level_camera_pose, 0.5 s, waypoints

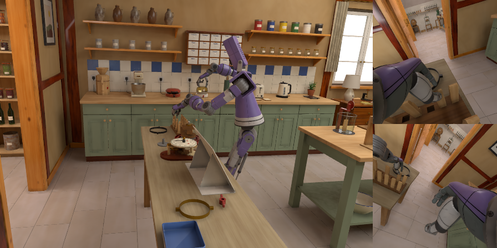R 180 406 2837, 0 100 0, -99 0 -10, 56, tips 15 11 125, 24 82 125, 6 82 125, -10 40 66. L -74 643 2545, -15 94 31, 96 6 28, 10, tips 14 -29 125, 15 -64 125, 6 -43 74, -10 -40 66. Base. Camera 779, 1 27 96, 100 -5 0
R545601959500600500401500490056t500500500i500500500m500500500r500500500 L482661886485594531596506528010t500500500i500500500m500500500r500500500 B500500500

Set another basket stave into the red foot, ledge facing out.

Rt500500499 L482664886485594531596506528009t501498500
